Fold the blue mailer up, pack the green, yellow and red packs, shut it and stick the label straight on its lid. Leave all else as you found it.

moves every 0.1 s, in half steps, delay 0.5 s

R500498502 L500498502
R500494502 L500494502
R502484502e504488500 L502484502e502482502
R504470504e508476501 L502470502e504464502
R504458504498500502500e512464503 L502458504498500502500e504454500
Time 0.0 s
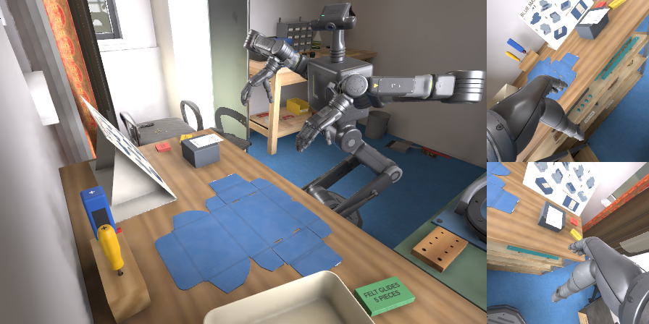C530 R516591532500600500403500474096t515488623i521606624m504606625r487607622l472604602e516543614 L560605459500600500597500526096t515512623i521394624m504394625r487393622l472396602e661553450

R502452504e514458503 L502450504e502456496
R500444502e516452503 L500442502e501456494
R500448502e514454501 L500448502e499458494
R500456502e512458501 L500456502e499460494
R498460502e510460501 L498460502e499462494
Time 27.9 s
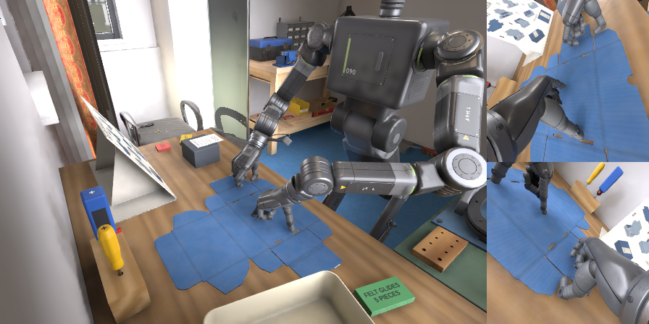C530 R502637443492599490436487424030t516516607i516578607m506544574r490540566l479539560e537600543 L520634395499600498586500449073t514512623i515392623m506457575r490460566l479461559e616582377

R497498492516498521500
R497492488521498528500t499502499
R501486488523498528500t500502499
R503480490523498528500
R505482492522498526500t500499500
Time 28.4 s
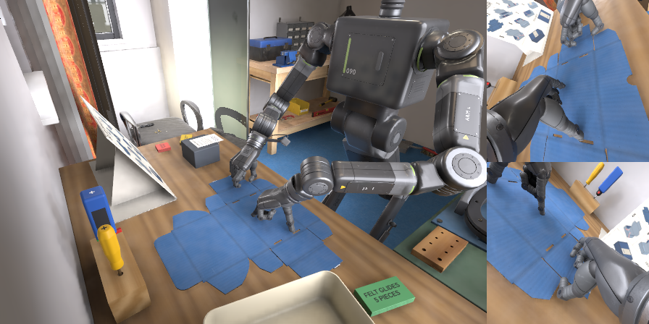C530 R500636442492599490436487424031t516514607i516578607m506544574r490540566l479539560e536600542 L520634395500600498586500449073t514512623i515392623m506457575r490460566l479461559e616582377

R507482491524498526500
R509482489526498524500 Lt507487503
R513480483528498522500
R514480481526498520500
R516488495509498507500 Li502498499
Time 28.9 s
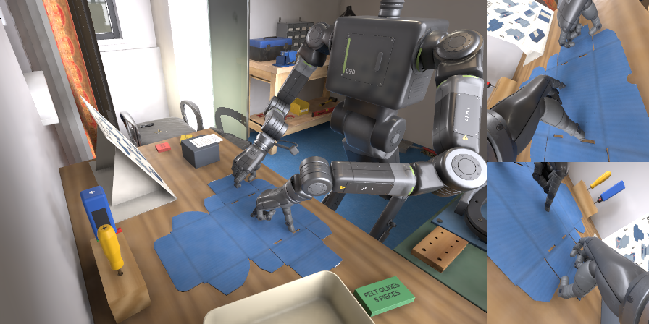C530 R500634441470595507440487421028t516517606i516578607m506544574r490540566l479539560e537602534 L519634395500600499586500450073t516512623i515392623m506457575r490460566l479461559e616582377

R513498513487500491500
R510498525476500484500e502502550 L507524507i501499499
R512490523474500482500e501500552 Lt506487503
R512478519474500482500 Li501499499
R511472515474500480500
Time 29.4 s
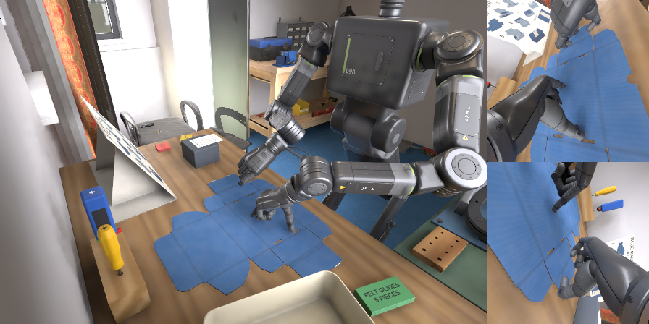C530 R502628438450582528444493418029t516516607i516578607m506544574r490540566l479539560e537602522 L519634395500600499586500450073t516513623i515392623m506457575r490460566l479461559e616582377

R509468513476500482500 Lt506486504
R507468513476500482500
R505478510485500489500
R502492502494500497500 Lt506487503
hold
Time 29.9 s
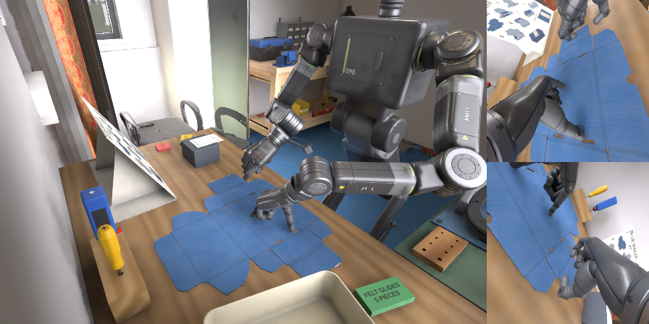C530 R506626442460591512442486419029t516516607i516578607m506544574r490540566l479539560e538602533 L519634395500600499586500450073t516513623i515392623m506457575r490460566l479461559e616582377

hold
Li502498499
R498500500 Lt505487503
R496500500 Lt505488503
Lt505489503
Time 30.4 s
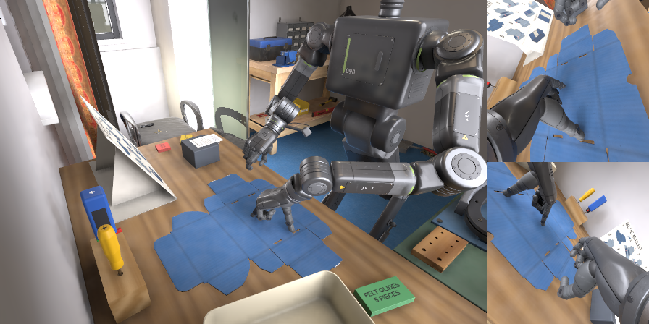C530 R509620444471596497441479422029t516516607i516578607m506544574r490540566l479539560e539602540 L519634395500600499586500450073t515512623i515392623m506457575r490460566l479461559e616582377

R496502500
hold
R498500500
R498500500500500498500
R498504498500494498500 Lt505489503
R498510498501480494500
R498516498501470492500 Li503498499
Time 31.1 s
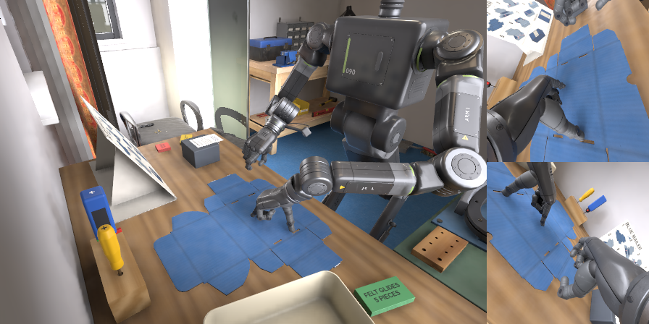C530 R508620444471596497441479422029t516516607i516578607m506544574r490540566l479539560e539602540 L519634395500600499586500450074t515513623i515392623m506457575r490460566l479461559e616582377

R496518500501466492500
R498520500499466490500 Lt505490503
R498518500499466490500
R498518500499468490500 Li502498499
R498518502501468492500
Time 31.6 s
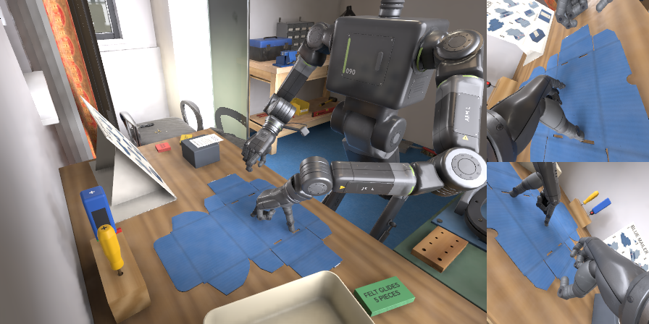C530 R508622443474596495448482417029t516516607i516578607m506544574r490540566l479539560e537601542 L519634395500600499587500450074t515513623i515393623m506457575r490460566l479461559e616582377

R498518502501466492500
R498518502501466490500
R498518502499466490500
R498516504499466490500
R500518504501466490500 Lt504490503
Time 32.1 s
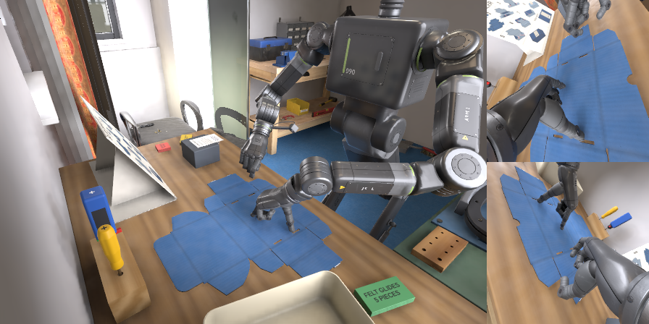C530 R509627443483598489471485405029t516516607i516578607m506544574r490540566l479539560e528593549 L519634395499600499587500450074t515514623i515393623m506457575r490460566l479461559e616582377

R500522504501468490500 Li502497498
R500526502501474492500
R498530500502484496500
R500528498502494500500
hold
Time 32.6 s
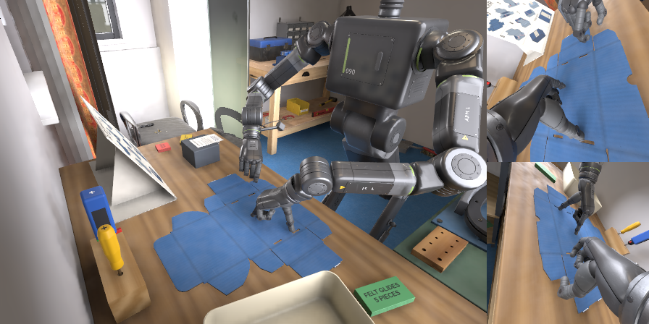C530 R509632444496599486504486401029t516516607i516578607m506544574r490540566l479539560e519585551 L519634395499600499587500450074t515514623i515393623m506457575r490460566l479461559e616582377

R502514502502500500500 Lt505491502
hold
hold
R507512491t501498501
R511510485
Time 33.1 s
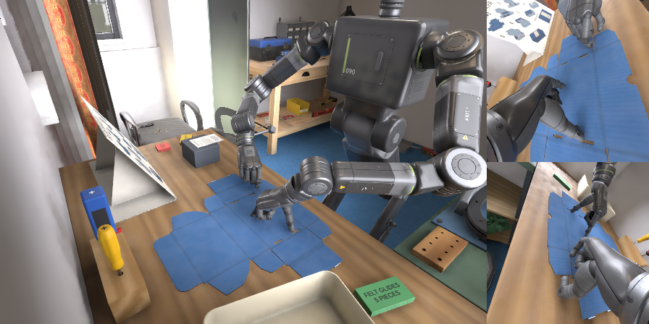C530 R509637445501599487519487403029t516517607i516578607m506544574r490540566l479539560e516583549 L519634396499600499587500450074t515513623i515393623m506457575r490460566l479461559e616582377

R511510487 Lt505492502
hold
hold
Lt505493502
Rt502501500
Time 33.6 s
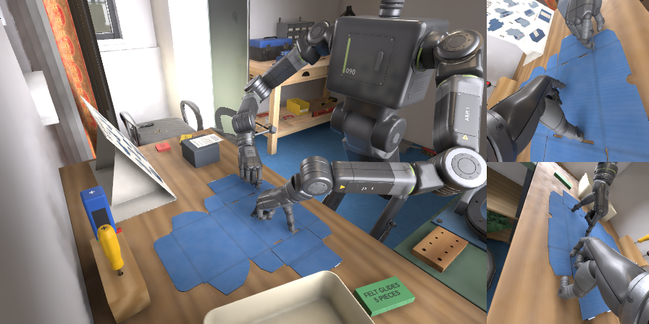C530 R510637444501599488519488402030t515516607i516578607m506544574r490540566l479539560e516583548 L519634395500600499587500450074t515513622i515392623m506457575r490460566l479461559e616582377

Li503497499
R508510495t503501499
R509508493
R509506491t503502499
Lt506493502
Li503498499
Li503498499
Rt504503499 Lt505494501
hold
Lt506494501
Lt506495501
Rt504503499
R509504493 Lt504495501
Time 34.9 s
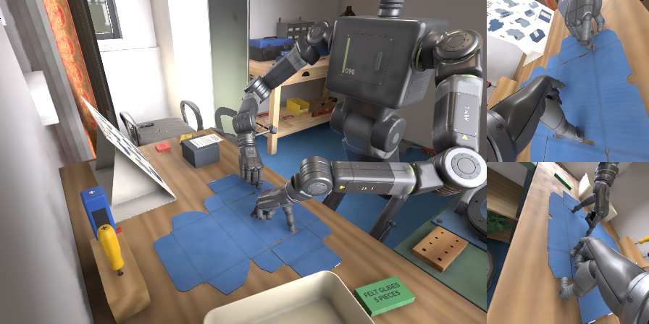C530 R510637443501599489519489403031t515515607i516578607m506544574r490540566l479539560e516583547 L519634395499600499587500450074t515514622i515393623m506457575r490460566l479461559e616582377

R509502493496500496500
R509498493494500497500t504503499
R509496493494502497500 Lt504494501
R507494493494502499500
R507490491494502499500t503504498 Lt504494501i502497498
R505490492 Li501497498
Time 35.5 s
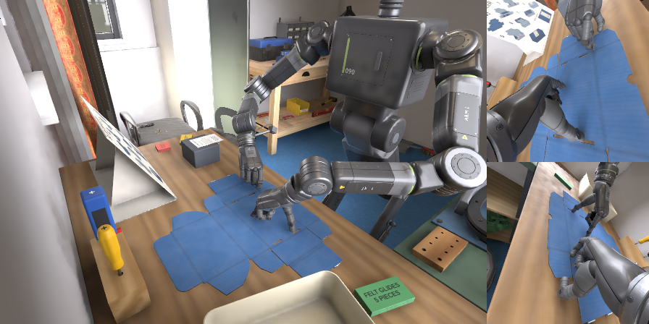C530 R510637443501599489519489403030t515516607i516578607m506544574r490540566l479539560e516583547 L519634395499600499587500450075t515514622i515392623m506457575r490460566l479461559e616582377

hold
Rt501503498
hold
hold
Li501497498
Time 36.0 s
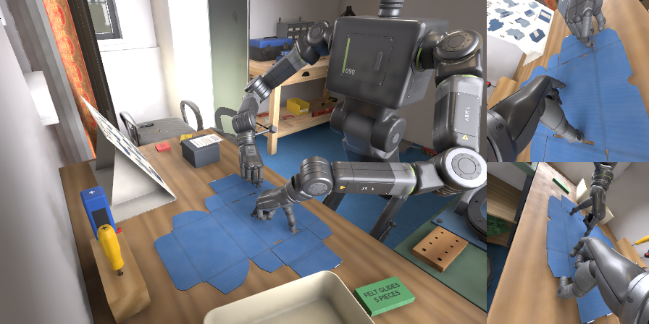C530 R510636443502599484519484403030t517516608i516578607m506544574r490540566l479539560e517583549 L519634395499600499586500450075t515515621i516392623m506457575r490460566l479461559e616582377

Rt500503497
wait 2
R509492489498502498500 Lt505493502
R511486489498504498500t500502498e496496502
R511484489
R511484487 Li501497498
R511484487
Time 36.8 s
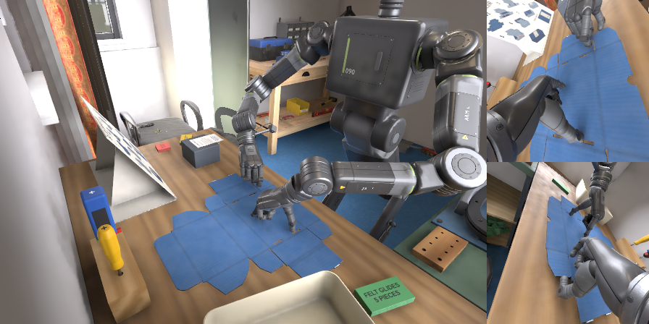C530 R510636444502599484519484403029t517517607i516578607m506544574r490540566l479539560e517583549 L520634395499600499586500450075t514515621i515392623m506457575r490460566l479461559e616582377

R511484487t501501499
R509490487
Rt502501499 Li501496498
Rt502501499
hold
